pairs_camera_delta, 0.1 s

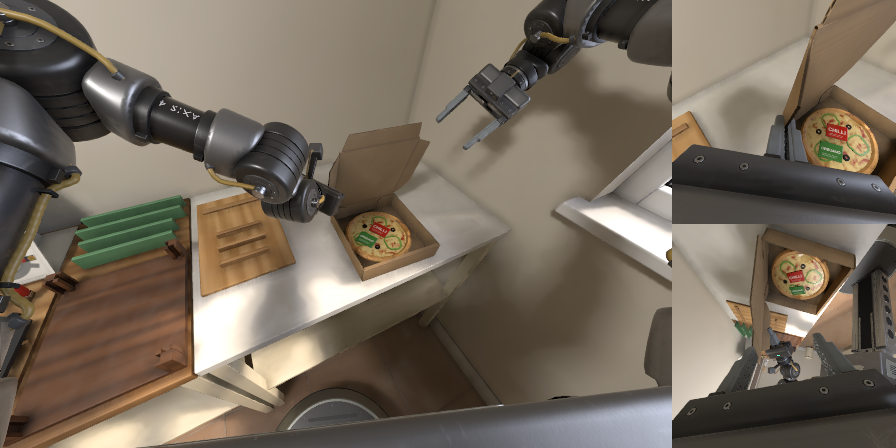R 267 -210 502, -70 62 37, 58 78 -21, 78. L -18 -83 562, 26 -20 94, 88 46 -15, 2. Base. Head -5 47. Camera 524, 0 -69 -73

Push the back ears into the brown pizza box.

R: position x=-11 y=-22 z=-6 rotation rx=-9.5 ry=+1.6 rz=+10.1 grip=-4 | L: position x=+0 y=+0 z=+0 rotation rx=+0.2 ry=-0.8 rz=+0.4 grip=+1 | base forward=+0 left=+0 turn_left=+0.0 | head pan=-0.1 tilt=+0.0
